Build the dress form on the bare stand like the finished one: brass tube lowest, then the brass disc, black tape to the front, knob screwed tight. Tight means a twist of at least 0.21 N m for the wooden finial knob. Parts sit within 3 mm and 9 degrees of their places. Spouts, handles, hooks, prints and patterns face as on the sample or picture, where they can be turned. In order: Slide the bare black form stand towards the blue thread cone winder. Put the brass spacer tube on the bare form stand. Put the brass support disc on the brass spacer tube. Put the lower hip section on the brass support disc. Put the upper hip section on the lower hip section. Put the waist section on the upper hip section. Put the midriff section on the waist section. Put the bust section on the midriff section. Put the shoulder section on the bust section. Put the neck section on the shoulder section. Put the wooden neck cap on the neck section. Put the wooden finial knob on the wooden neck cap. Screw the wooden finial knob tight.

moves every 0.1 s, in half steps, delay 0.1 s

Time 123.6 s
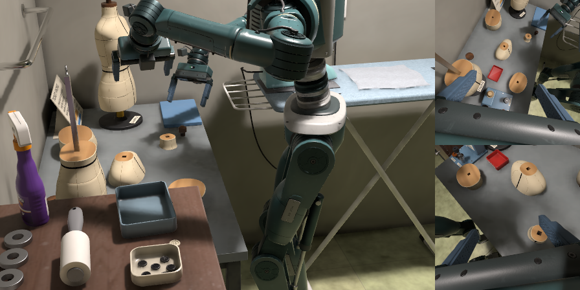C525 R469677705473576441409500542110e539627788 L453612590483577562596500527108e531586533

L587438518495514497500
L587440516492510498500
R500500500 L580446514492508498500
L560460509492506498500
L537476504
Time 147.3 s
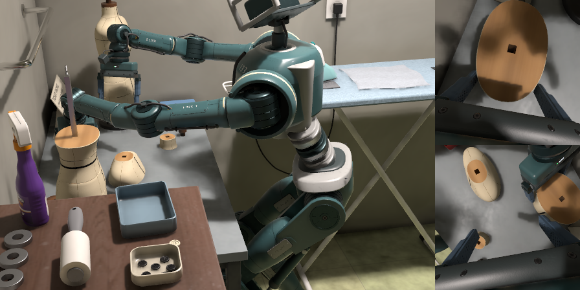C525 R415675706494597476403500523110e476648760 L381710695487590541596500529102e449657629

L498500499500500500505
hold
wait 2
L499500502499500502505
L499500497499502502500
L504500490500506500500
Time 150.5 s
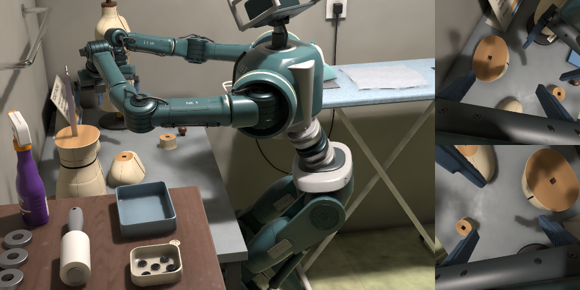C525 R413681718498598479401500511110e478649763 L400670693480588544591500541110e447644607

hold
hold
hold
B502502505
B506509518
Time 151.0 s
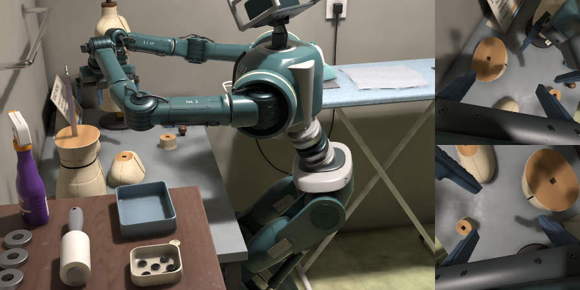C525 R413681718498598479401500511110e478649763 L401668694479588544591500542110e446643608

B512517534
B516524547
B518527553
R500500500 B517526550
B513520539
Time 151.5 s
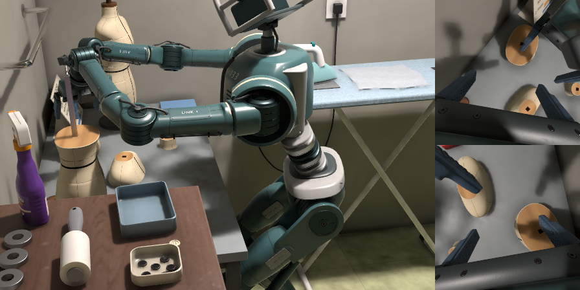C525 R397681687501598479400500495110e457649744 L389668661473588540583500556110e447643586

B508511523
hold
hold
L501500503498498499500
hold
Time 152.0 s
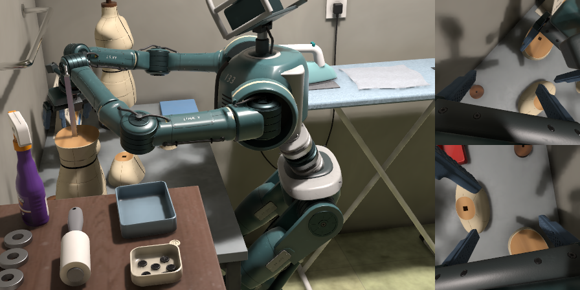C525 R393681675502598480401500490110e447649732 L386668649471588538579500561110e449643573

L501500498500500500500
hold
L500500500
hold
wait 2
R493504512500498500500 L503506511
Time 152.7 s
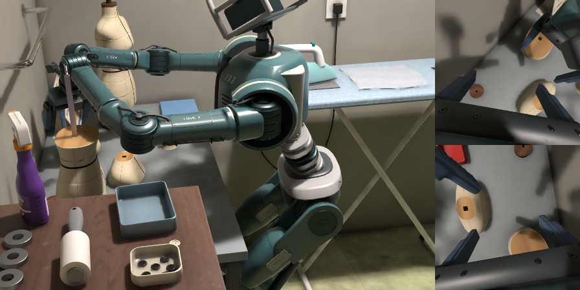C525 R393681675502598479401500489110e447649732 L386668648471588538579500561110e449643574

R486508527498494499500 L507512528500502500500
R476514551497492501500 L511524551500506500500
R467518569497488501500 L514536569502508501500
R461522582498486499500 L512546580502510501500
R460524588498486499500 L507550584502514501500
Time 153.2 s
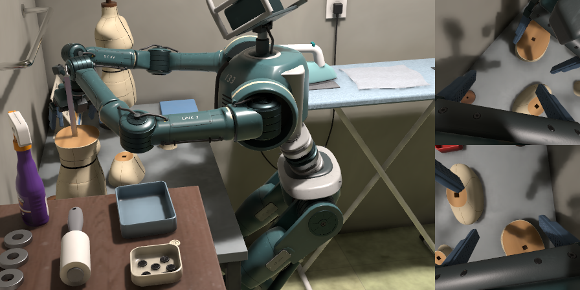C525 R388684685504597478401500483110e448649735 L389673659472588540581500558110e448645580

R463526590497486501500 L501556583503518502500
R465526591499486502500 L494558578503520502500
R467524588502488501500 L488560570503522502500
R472522579502490501500 L484558561503522502500
R480516558502494501500 L484544542503516502500
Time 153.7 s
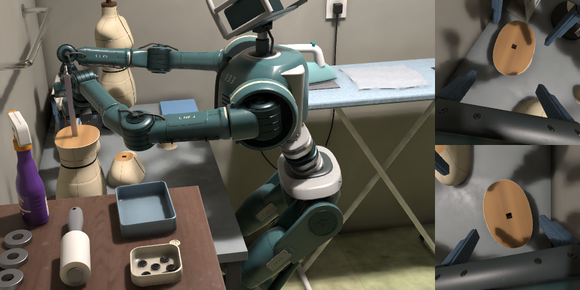C525 R378690710508597477404501470110e447648734 L388689681479586546590500543110e446652597

R487510537502496501500 L490526524503512502500
R492504516 L494510510
R498502503
L500500500
hold
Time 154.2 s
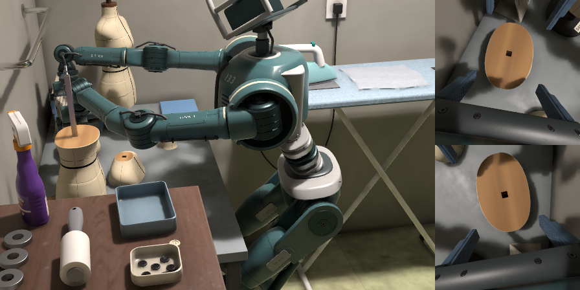C525 R375693719508597478406500467110e446645728 L386695687482585550594500534110e447655606

R500502500 L500502500
R501512498 L499512502
R502524497 L499526506
R502538497 L498538511
R501544494 L497546512
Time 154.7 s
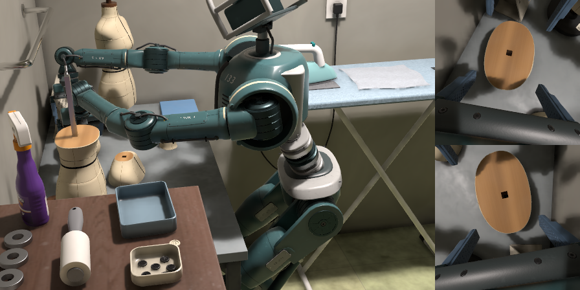C525 R375696719508597478406501467110e446647730 L386698688482585550594500534110e447656607

R501540494501500498500 L495542511498500499500
R500532496 L495532509
R501526498 L497522505
R501520498 L500520504
R501510498
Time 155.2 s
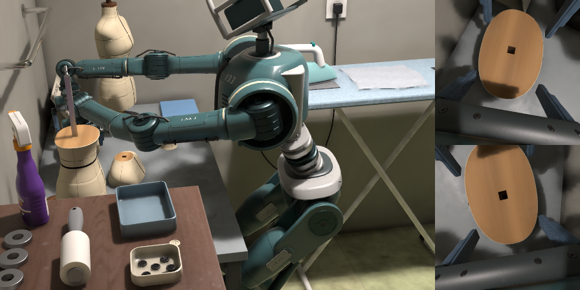C525 R376706718509597479406501467110e446652729 L385708690483585549594500534110e449660612

L499502502
hold
R499500502500500500495 L500500500500498500495
L500500500
R500500500500500500495
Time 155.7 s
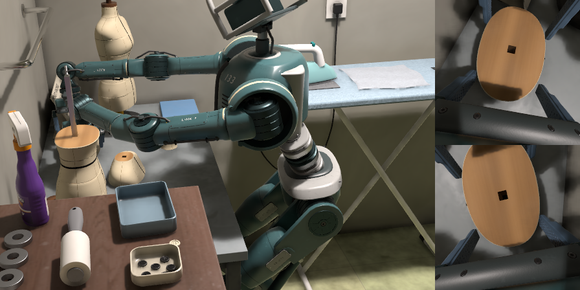C525 R376707718509597479406501467109e446652729 L385710691482586549594500535108e449660613

R501500498500500500495 L500500500500502500495
hold
R500500500500500500495 L500500500500500500495
hold
L500500500502500501495
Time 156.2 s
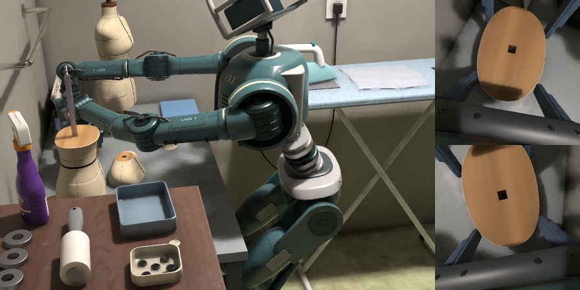C525 R376707718509597479406501467102e446653729 L385710691483586549594500534102e449660613

hold
hold
R501486498 L498486503
R500472496 L498470503
R503460488498498499500 L504460498500496500505
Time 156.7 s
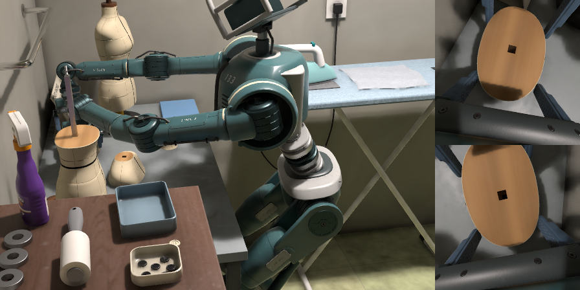C525 R376706718509597479406501467102e446652730 L385709691483585549594499534101e449660613

R507456476498494499500 L508456486500494500500
R513442456498490499500 L517442468502488501500
R521426440498488499500 L528426454502486501500
R532416437 L536416449
R545418450498504499500 L538416458502504501500
